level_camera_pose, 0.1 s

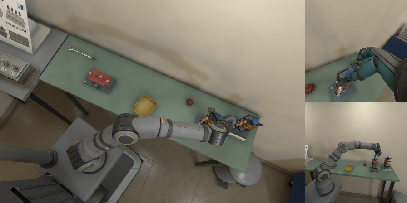R 364 878 232, -5 88 47, 99 0 11, 23, tips 9 14 105, 12 62 106, 6 37 62. Base. Camera 1084, 6 95 32, 100 -6 0
R591720308495588547599500511023t500500500i500500500m500500500 B500500500

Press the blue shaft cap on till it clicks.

R588721308495588547599500511021t504502500
